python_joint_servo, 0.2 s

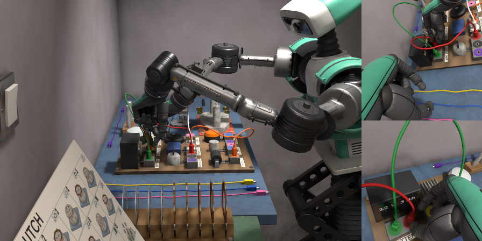R joints 105 14 -93 91 52 -91 130, 596 35 76, 26 27 -93, 70 -71 -1, 11, tips 16 29 124, 16 66 125, 7 44 74, -10 40 66, -22 39 60. L joints 97 56 -66 81 110 -83 -33, 565 244 165, -8 -4 -100, -47 88 0, 11, tips 15 -28 124, 15 -65 125, 6 -44 74, -10 -40 66, -21 -39 59. Torso joints 190. Base. Camera 495 1531 591, 1 -96 -29, -100 0 -2
right.servo_j([1.830, 0.250, -1.630, 1.584, 0.909, -1.593, 2.261])
right.gripper.move(0.011)
right.move_thumb(0.016, 0.029, 0.124)
right.move_index(0.016, 0.066, 0.125)
right.move_middle(0.007, 0.044, 0.074)
right.move_ring(-0.010, 0.040, 0.066)
right.move_little(-0.022, 0.039, 0.060)
left.servo_j([1.699, 0.982, -1.153, 1.421, 1.923, -1.445, -0.577])
left.gripper.move(0.011)
left.move_thumb(0.015, -0.028, 0.124)
left.move_index(0.015, -0.065, 0.125)
left.move_middle(0.006, -0.044, 0.074)
left.move_ring(-0.010, -0.040, 0.066)
left.move_little(-0.021, -0.039, 0.059)
torso.move(0.190)
base.move(0.000, 0.000, 0.000)

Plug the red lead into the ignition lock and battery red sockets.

right.servo_j([1.826, 0.196, -1.637, 1.505, 0.914, -1.601, 2.230])
right.move_thumb(0.015, 0.029, 0.124)
right.move_index(0.015, 0.065, 0.125)
right.move_middle(0.006, 0.044, 0.074)
right.move_little(-0.021, 0.039, 0.059)
left.move_thumb(0.016, -0.028, 0.124)
left.move_ring(-0.010, -0.041, 0.066)
left.move_little(-0.021, -0.039, 0.060)
